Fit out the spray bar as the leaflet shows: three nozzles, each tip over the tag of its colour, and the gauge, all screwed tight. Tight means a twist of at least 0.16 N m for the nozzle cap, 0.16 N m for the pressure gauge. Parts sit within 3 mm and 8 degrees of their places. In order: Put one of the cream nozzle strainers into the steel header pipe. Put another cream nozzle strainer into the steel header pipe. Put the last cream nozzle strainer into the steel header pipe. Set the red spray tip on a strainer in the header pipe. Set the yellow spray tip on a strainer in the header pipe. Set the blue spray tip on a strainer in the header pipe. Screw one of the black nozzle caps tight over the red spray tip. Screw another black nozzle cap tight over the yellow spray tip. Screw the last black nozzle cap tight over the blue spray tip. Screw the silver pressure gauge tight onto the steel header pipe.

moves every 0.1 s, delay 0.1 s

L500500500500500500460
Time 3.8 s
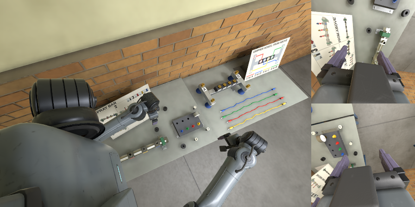C566 R596686268500600500538500408094e532634205 L494690315500600500538500408094e419643265

R501500497 L500500500500500500460
R504500491 L500500500500500500460
R507500482
R510500474 L500500500500500500460
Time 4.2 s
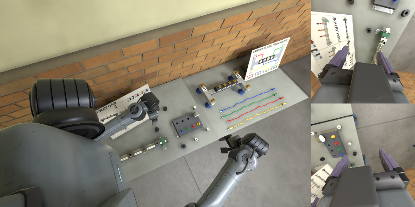C566 R598686266500600500538500408094e532635204 L494690315500600500538500408083e419643265

R513501468 L500500500500500500467
R515500465
R515500466
R513500468
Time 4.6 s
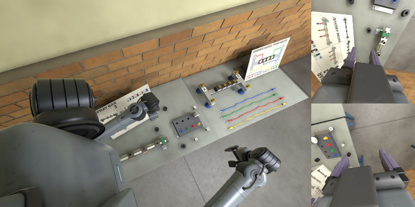C566 R604685249500600500538500408094e532638196 L494690315500600500538500408042e419643265

R510500474
R508500482
R505500490
hold
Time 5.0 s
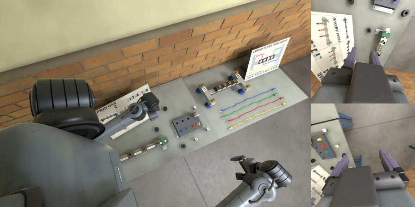C566 R608686241500600500538500408094e532639193 L495690315500600500538500408042e420643265

hold
hold
B501499502
B505495508
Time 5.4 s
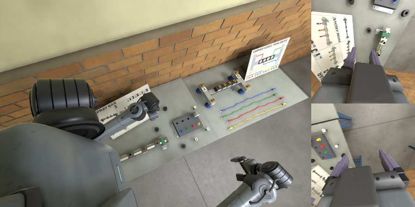C566 R608686241500600500538500408094e532640192 L494690315500600500538500408042e419643265

B511490515
B517485523
B522481530
B527477537
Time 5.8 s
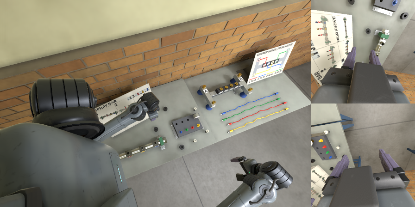C567 R607687237500600500538500408094e529641188 L493692312500600500538500408042e417645262

B532473543
B537469549
B541466555
B544464559
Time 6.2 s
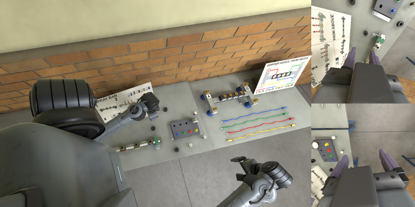C566 R610688240500600500540500408094e532642190 L495693312500600500540500408042e419646263

B547462563
B549460567
B552458570
B553457571
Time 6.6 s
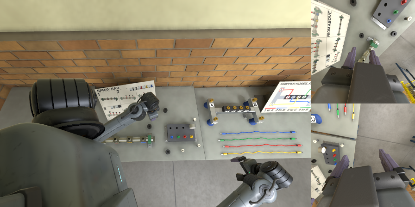C566 R605688243500600500541500409094e527642191 L489693313500600500541500409042e414646263

B554456572
B554456572
B554457572
B553458571
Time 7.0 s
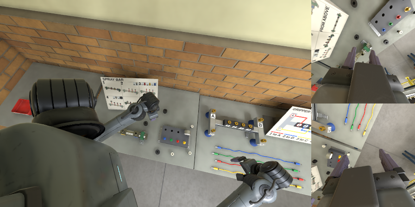C566 R615687246500600500543500410094e542641193 L498692313500600500543500410042e426644259

B552459569
B549460566
B546462562
B542465557
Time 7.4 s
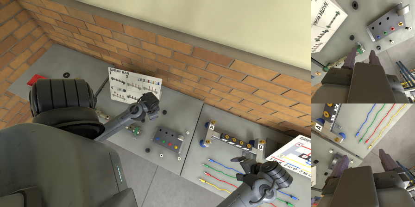C566 R609685241500600500540500408094e530639190 L494690313500600500540500408042e418642263

B539468552
B535471547
B530474541
B524478534
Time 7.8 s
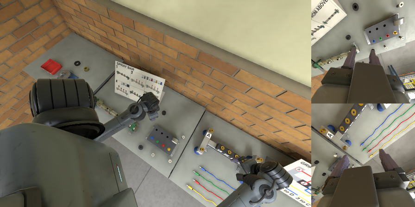C566 R603685238500600500538500408094e524639189 L489690313500600500538500408042e413643263

B519483527
B515487520
B509492513
B503497506
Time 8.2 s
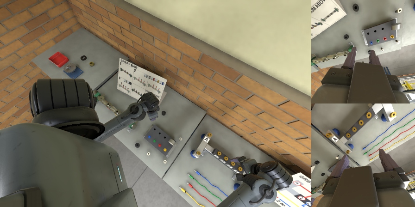C567 R610688238500600500541500409094e535642187 L495693310500600500541500409042e420646257

hold
hold
hold
hold
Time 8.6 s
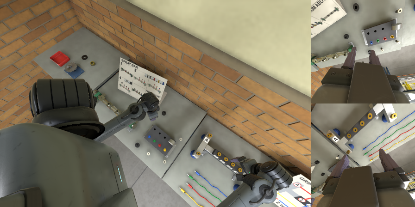C567 R609688238500600500540500408094e535642187 L494693310500600500540500409042e420646258

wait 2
L504503497500499500500
L509508493500497499500
L515515487500496499500
L520520480500494498500
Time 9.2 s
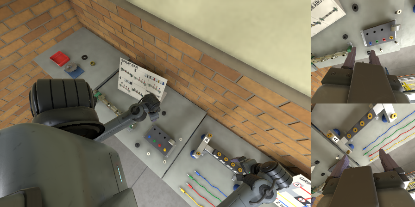C567 R609688238500600500540500408094e535642187 L497696308501600500543500410042e420647260

L522526474500492498500
L521531467500491498500
L517535460500490498500
L510539455499490499500
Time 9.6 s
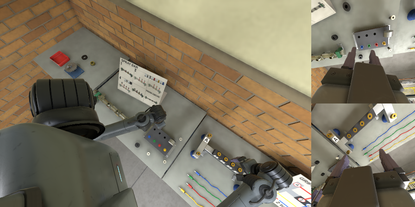C567 R609688238500600500540500408094e535642187 L507708295503600501554499416042e419647269

L502541453499489499500e497500515
L492542452499489500500e495499517
L482541455499490500500e495498517
L476539460499490500500e495497516
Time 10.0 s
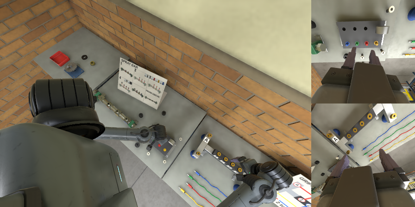C567 R609688238500600500540500408094e535642187 L507725277503600501566499425042e418647275

L471535466499491501500e495497515
L470530473499492501500e496497512
L472524480499494501500e496498510
L478517487499496501500e497498507
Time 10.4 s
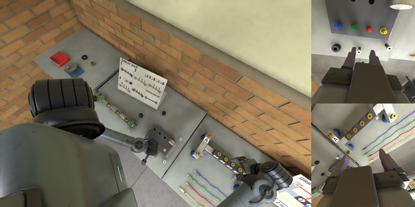C567 R609688238500600500540500408094e535642187 L494742260501600501576500436042e416646284

L487510493499497501500e498499504
L495504497e499499501
hold
hold
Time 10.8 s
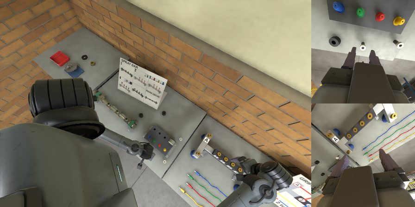C567 R609688238500600500540500408094e535642187 L489746258500600500579500438042e415646285

hold
hold
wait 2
L500504500
L500510500
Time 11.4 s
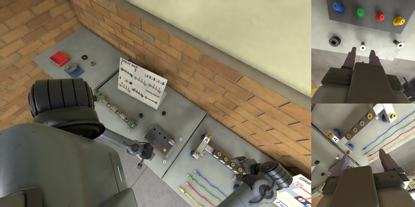C567 R609688238500600500540500408094e535642187 L489746258500600500579500438042e415646285

L500515500
L500517500
L500515500
L500511500
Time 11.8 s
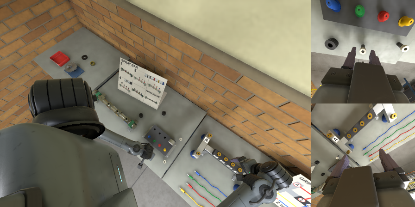C567 R609688238500600500540500408094e535642187 L489753258500600500579500438042e418647283

L500506500
hold
L500500500
L500500500500500500470
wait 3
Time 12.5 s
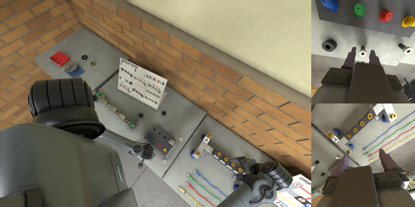C567 R609688238500600500540500408094e535642187 L489755258500600500579500438042e419648282

hold
hold
hold
hold
L498492501
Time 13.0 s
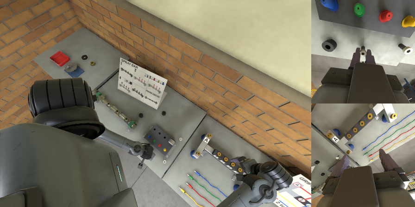C567 R609688238500600500540500408094e535642187 L489755258500600500579500438020e419648282

L495485504500500500490
L483483513
L470484522
L460485530
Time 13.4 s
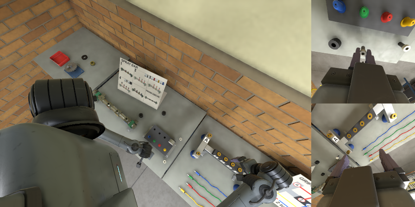C567 R609688238500600500540500408094e535642187 L485750260500600500579500438020e413645284

L457486533
L456488533e465471518
L456489534e469469520
L457489536
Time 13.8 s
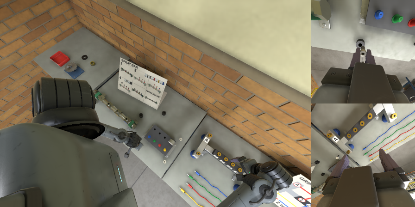C567 R609688238500600500540500408094e535642187 L466743274500600500579500438020e397633291

L457489537
L459490538
L461490540
L463489542e487468524
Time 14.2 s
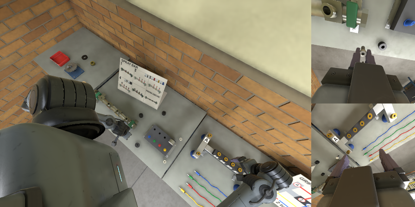C567 R609689238500600500540500408094e535642187 L447738290500600500579500438020e385618299

L464489543e491468526
L467490545e494470523
L469490545e497473521
L476492538e493485501
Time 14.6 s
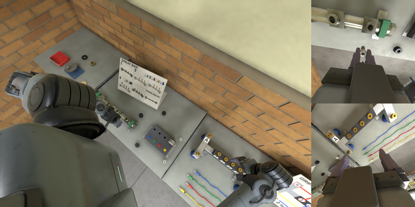C567 R609688238500600500540500408094e535642187 L429733311500600500579500438020e380601311

L482494531e488500475
L483495526e489506470
L479494533e494505479
L476492543e498508483
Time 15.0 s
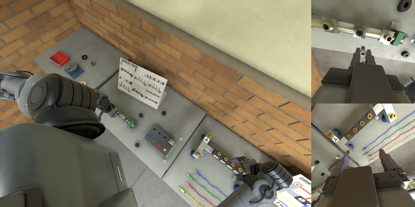C567 R609688238500600500540500408094e535642188 L421730324500600500579500438020e376602303

L474493546e502515484
L474496542e506519490
L480499533e508518494
L487503523e508515498
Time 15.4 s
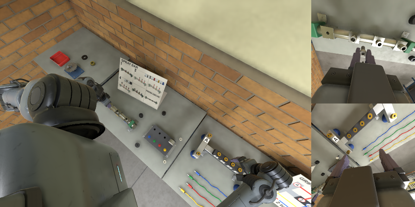C567 R609689238500600500540500408094e535642187 L408727344500600500579499438020e378609296

L493505512
hold
L500500501
hold
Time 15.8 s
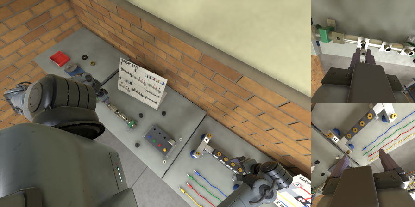C567 R609688238500600500540500408094e535642187 L405728349500600500579500438020e379611297

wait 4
L500501501
L500503501
L500505501
L500506501
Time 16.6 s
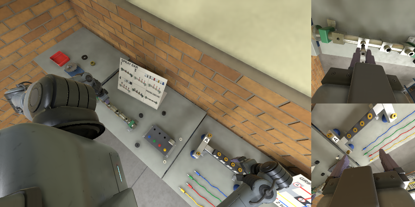C567 R609688238500600500540500408094e535642187 L405729349500600500579500438020e380612298

L500506500
L500505500
L500505500
L500505500
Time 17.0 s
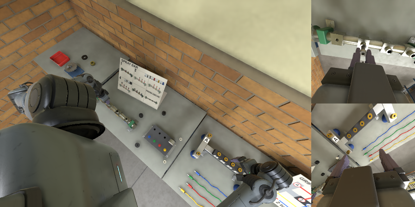C567 R609688238500600500540500408094e535642187 L405732349500600500579500438020e381613298

L500506500
L500506500
L500505500
L500505500
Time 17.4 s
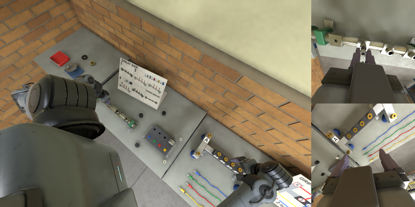C567 R609688238500600500540500408094e535642187 L405734349500600500579500438020e382615299

L500505500
L500506500
L500506500
L500505500
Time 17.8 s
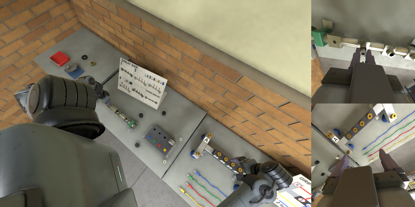C567 R609688238500600500540500408094e535642187 L405737349500600500579500438020e383617299

L500505500
L500504500
L500503500
hold
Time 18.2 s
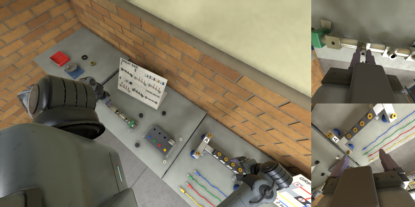C567 R609688238500600500540500408094e535642187 L405739349500600500579500438020e384617299

hold
L500500500500500500515
L500500500500500500512
hold
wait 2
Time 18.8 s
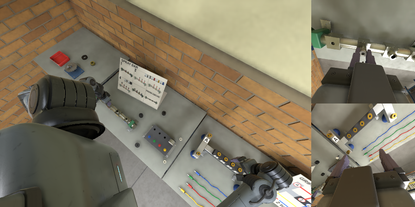C567 R609688238500600500540500408094e535642187 L405739349500600500579500438028e384618299

hold
L500499500
L501492499
L504486496500500500510
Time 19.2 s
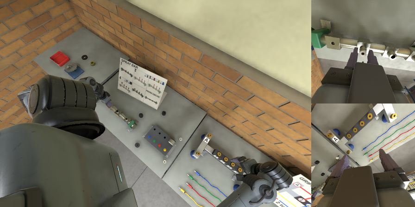C567 R609688238500600500540500408094e535642187 L405739349500600500579500438032e384618299

L515487485
L529492472
L538497463
L541500461
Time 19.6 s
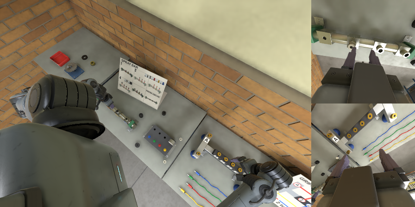C567 R609688238500600500540500408094e535642187 L414734341500600500579500438042e381616294

L542502460
L542503459
L543503459
L542503460
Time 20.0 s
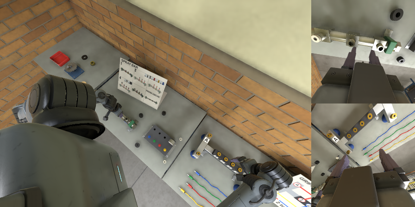C567 R609688238500600500540500408094e535642187 L434735323500600500579500438042e383620285

L542503460
L542503459
L542503459
L542503460e514514496
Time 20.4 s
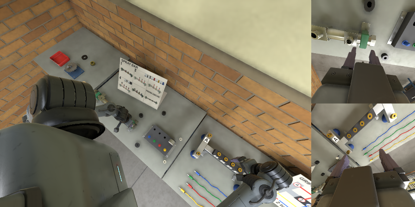C567 R609688238500600500540500408094e535642187 L455736303500600500579500438042e389628277

L542503460
L542504460
L542504459
L542503460
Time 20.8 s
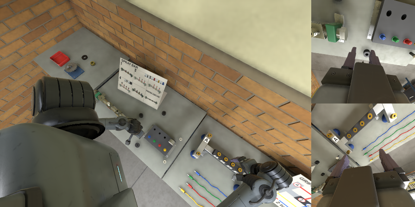C567 R609689238500600500540500408094e535642187 L472738287500600500579500438042e395634277

L542503460
L542503459
L542503459
L542504460
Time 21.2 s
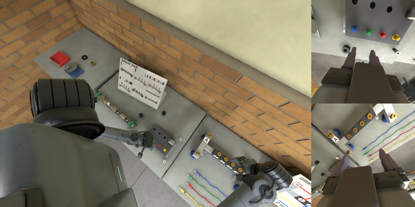C567 R609689238500600500540500408094e535642187 L494739267500600500579500438042e413645281

L542505460
L541508460
L537513464e545512488
L532516469
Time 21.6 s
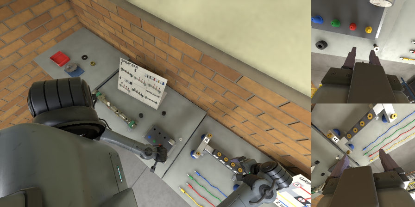C567 R609689238500600500540500408094e535642187 L512743250500600500579500438042e434652277

L520517481
L509515490
L502509497
hold
